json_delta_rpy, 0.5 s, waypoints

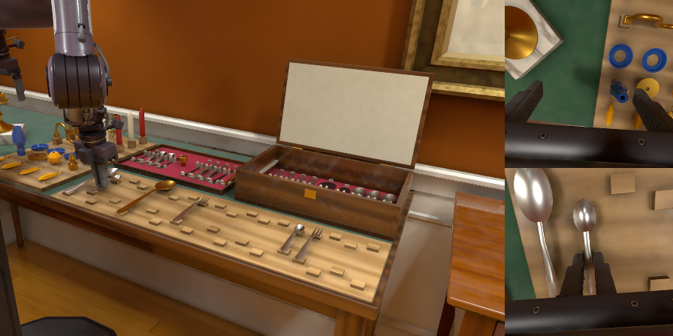R 218 -108 29, 12 -1 -99, -1 -100 1, 12. L 295 362 205, 14 5 -99, 3 -100 -5, 110. Base. Camera -554 -937 495, 85 40 -36, 44 -89 5

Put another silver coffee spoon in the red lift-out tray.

{"right": {"position": {"x": 15.7, "y": 4.9, "z": 46.4}, "rotation": {"roll": 0.5, "pitch": -1.2, "yaw": 0.0}, "grip": 0.09}, "left": {"position": {"x": -0.2, "y": 0.1, "z": 0.0}}, "base": {"forward": 0.1, "left": 0.1, "turn_left": 0.0}}
